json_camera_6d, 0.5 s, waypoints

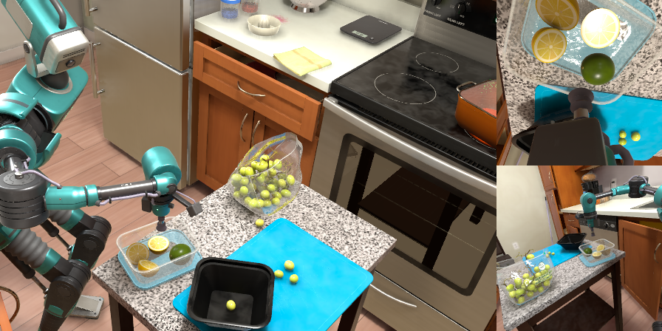R -202 146 1300, -8 79 61, 27 -58 77, 40. Camera 1817, 8 -79 -61
{"arm": {"position": [-0.202, 0.146, 1.300], "rotation": [-0.960, -0.227, 0.163, 0.267, -0.576, 0.773], "gripper": 0.040}}

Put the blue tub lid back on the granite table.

{"arm": {"position": [-0.202, 0.144, 1.298], "rotation": [-0.960, -0.230, 0.162, 0.268, -0.574, 0.773], "gripper": 0.040}}
